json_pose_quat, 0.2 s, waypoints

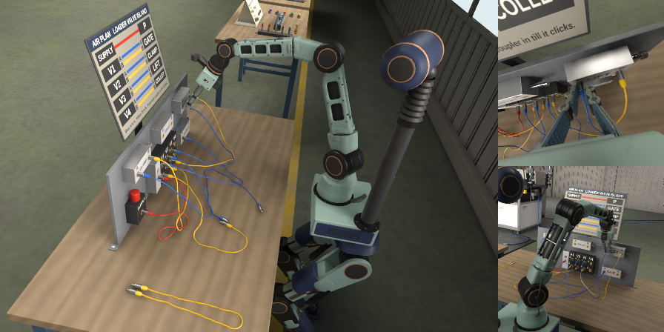R 635 -159 247, 50 -2 -87, -2 -100 1, 13. Base. Camera 274 1144 955, 6 -81 -59, -98 -15 11
{"arm": {"position": [0.635, -0.159, 0.247], "rotation": [0.007, 0.966, -0.010, 0.257], "gripper": 0.013}, "base": [0.000, 0.000, 0.000]}

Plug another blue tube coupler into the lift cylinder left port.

{"arm": {"position": [0.633, -0.159, 0.247], "rotation": [0.007, 0.967, -0.010, 0.256], "gripper": 0.027}}
